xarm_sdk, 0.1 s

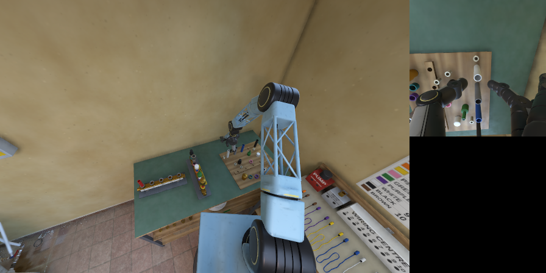R 781 30 152, 4 2 -100, 93 37 5, 43, tips 0 -34 175, 30 125 156, 0 32 178, -30 125 156. Base. Head 3 47. Camera 20 208 1103, 68 4 -73, 5 -100 0
arm.set_servo_cartesian([780.7, 30.1, 152.4, 177.4, -0.2, 112.0])
arm.set_gripper_position(238)
arm.move_thumb(0.0, -34.1, 175.5)
arm.move_index(30.3, 125.0, 156.5)
arm.move_middle(0.0, 31.8, 177.6)
arm.move_ring(-30.3, 125.1, 156.4)
base.move(0.0, 0.0, 0.0)
head.move(3.1, 47.0)

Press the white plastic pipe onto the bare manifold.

arm.set_servo_cartesian([781.8, 30.2, 128.3, 177.4, -0.1, 112.0])
arm.set_gripper_position(200)
arm.move_thumb(0.0, -30.1, 175.5)
arm.move_index(30.3, 126.0, 155.9)
arm.move_middle(0.0, 27.8, 177.6)
arm.move_ring(-30.3, 126.0, 155.9)
